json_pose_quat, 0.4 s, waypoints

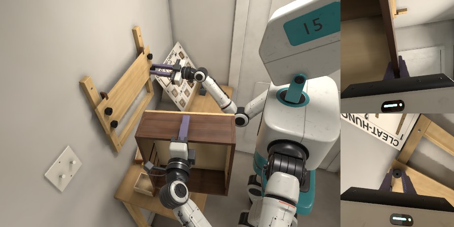R 721 -166 400, 100 9 1, -9 94 -33, 31. L 376 203 494, 26 -97 0, 0 0 100, 12. Base. Camera 156 656 1040, 37 -60 -70, -90 -42 -11
{"right": {"position": [0.721, -0.166, 0.400], "rotation": [0.704, -0.150, 0.689, -0.086], "gripper": 0.031}, "left": {"position": [0.376, 0.203, 0.494], "rotation": [0.700, 0.702, 0.094, 0.091], "gripper": 0.012}, "base": [0.000, 0.000, 0.000]}

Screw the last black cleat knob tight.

{"right": {"position": [0.721, -0.166, 0.399], "rotation": [0.702, -0.155, 0.689, -0.091], "gripper": 0.042}, "left": {"position": [0.375, 0.203, 0.498], "rotation": [0.703, 0.699, 0.094, 0.091], "gripper": 0.000}}
